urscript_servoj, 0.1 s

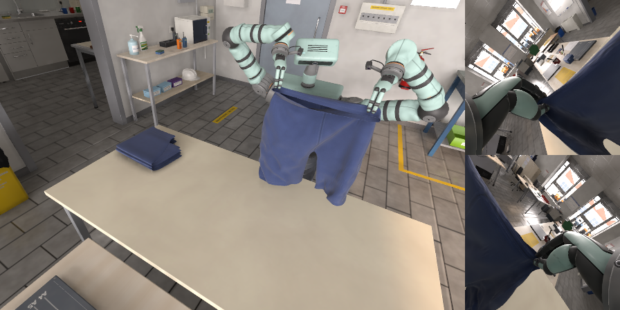R joints 153 63 -88 108 -103 85 -141, 420 -32 493, 20 7 -98, 93 30 21, 0, tips 15 37 103, 18 48 105, 4 44 103. L joints 103 95 -34 113 135 -119 85, 418 295 490, 21 -1 -98, -98 5 -21, 0, tips 11 -38 102, 19 -48 105, 4 -49 105. Torso joints 210. Base. Camera 1267 248 811, -71 -38 -60, -51 86 5
servoj([2.6653, 1.1077, -1.5418, 1.8875, -1.7950, 1.4909, -2.4555]) # right
rq_move(255) # right
set_thumb([0.015, 0.037, 0.103]) # right
set_index([0.018, 0.048, 0.105]) # right
set_middle([0.004, 0.044, 0.103]) # right
servoj([1.8026, 1.6539, -0.5966, 1.9744, 2.3581, -2.0774, 1.4895]) # left
rq_move(255) # left
set_thumb([0.011, -0.038, 0.102]) # left
set_index([0.019, -0.048, 0.105]) # left
set_middle([0.004, -0.049, 0.105]) # left
set_torso([0.210])
set_base([0.000, 0.000, 0.0000])

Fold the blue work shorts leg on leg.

servoj([2.6656, 1.1107, -1.5431, 1.8908, -1.7960, 1.4926, -2.4549]) # right
set_thumb([0.018, 0.067, 0.083]) # right
set_index([0.016, 0.024, 0.092]) # right
set_middle([0.004, 0.035, 0.098]) # right
servoj([1.8007, 1.6529, -0.5962, 1.9734, 2.3562, -2.0761, 1.4870]) # left
set_thumb([0.018, -0.067, 0.083]) # left
set_index([0.016, -0.025, 0.092]) # left
set_middle([0.004, -0.036, 0.098]) # left
